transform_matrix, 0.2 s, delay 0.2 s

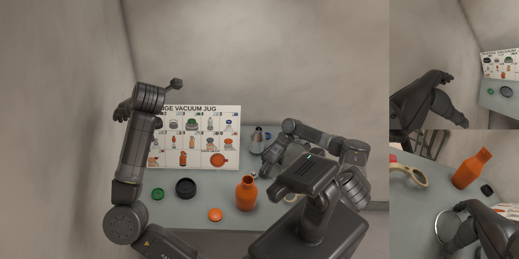R 396 -403 12, 0 3 -100, 0 100 3, 96, tips 15 -12 123, 24 102 125, 6 106 125, -10 40 66, -21 39 60. L 512 135 603, 0 0 -100, -100 0 0, 96, tips 15 12 123, 21 -106 124, 4 -106 125, -13 -107 122, -28 -104 102. Base. Camera -180 473 1418, 53 -41 -74, -65 -76 -4
right matrix: -1.000 0.003 0.001 0.396 0.003 1.000 0.027 -0.403 -0.001 0.027 -1.000 0.012; gripper: 0.096; thumb: 0.015 -0.012 0.123; index: 0.024 0.102 0.125; middle: 0.006 0.106 0.125; ring: -0.010 0.040 0.066; little: -0.021 0.039 0.060
left matrix: 0.001 -1.000 -0.001 0.512 -1.000 -0.001 0.002 0.135 -0.002 0.001 -1.000 0.603; gripper: 0.096; thumb: 0.015 0.012 0.123; index: 0.021 -0.106 0.124; middle: 0.004 -0.106 0.125; ring: -0.013 -0.107 0.122; little: -0.028 -0.104 0.102
base: 0.000 0.000 0.000

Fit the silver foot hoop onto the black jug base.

right matrix: -1.000 0.002 -0.003 0.395 0.002 1.000 0.023 -0.404 0.003 0.023 -1.000 0.012; gripper: 0.083; thumb: 0.015 -0.002 0.124; index: 0.024 0.092 0.125; middle: 0.006 0.096 0.125; little: -0.021 0.039 0.059
left matrix: 0.001 -1.000 -0.001 0.512 -1.000 -0.001 0.001 0.134 -0.001 0.001 -1.000 0.603
